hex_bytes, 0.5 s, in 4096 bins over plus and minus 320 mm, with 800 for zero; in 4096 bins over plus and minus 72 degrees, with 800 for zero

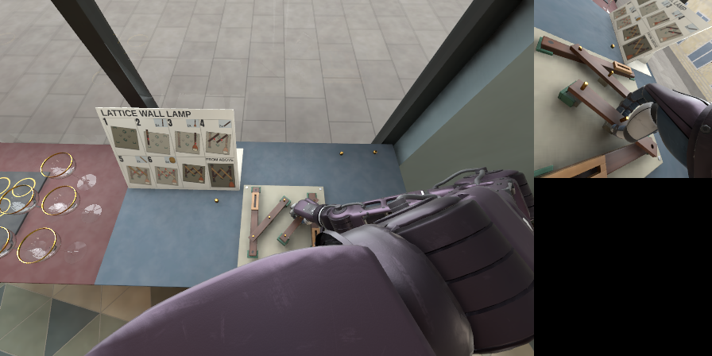R 108 696 205, -1 100 2, -76 -2 65, 19, tips 13 24 104, 20 56 105, 5 56 105, -8 35 51, -18 34 46. Base. Head -22 63. Camera 749, 0 89 45, 100 0 0

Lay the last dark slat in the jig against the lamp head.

8027FB824800800800F27800800800800800800800800800800800800800800800800800800800800
